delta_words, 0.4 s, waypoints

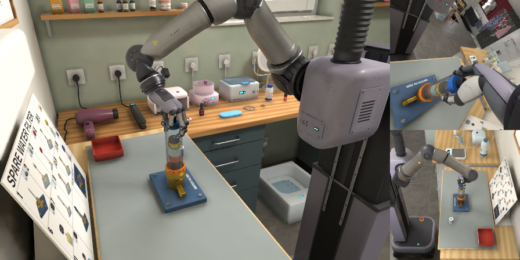R -58 328 651, 0 100 0, 76 0 -65, 38, tips 13 11 105, 21 62 105, 4 61 105, -8 35 48. Base. Camera 533, 0 45 89, 100 1 0

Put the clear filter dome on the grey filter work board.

R up 68 tipaway 0 close 15t502527494i498486497m500488496r499501499 B500500500
